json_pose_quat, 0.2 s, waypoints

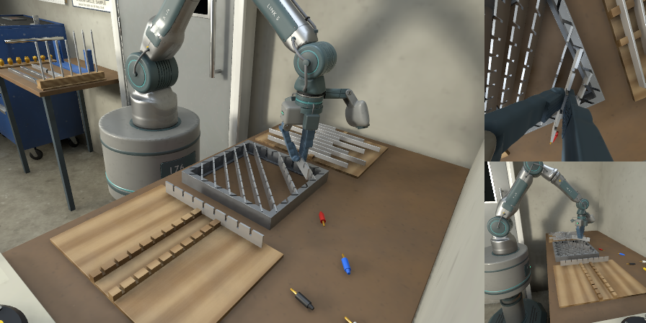R 569 79 893, 0 1 -100, 62 78 0, 3. Base. Camera 954 -575 1273, -59 66 -47, 72 69 6
{"arm": {"position": [0.569, 0.079, 0.893], "rotation": [0.004, -0.330, -0.944, -0.004], "gripper": 0.003}, "base": [0.000, 0.000, 0.000]}

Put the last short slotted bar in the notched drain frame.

{"arm": {"position": [0.570, 0.090, 0.880], "rotation": [0.005, -0.343, -0.939, -0.009], "gripper": 0.000}}
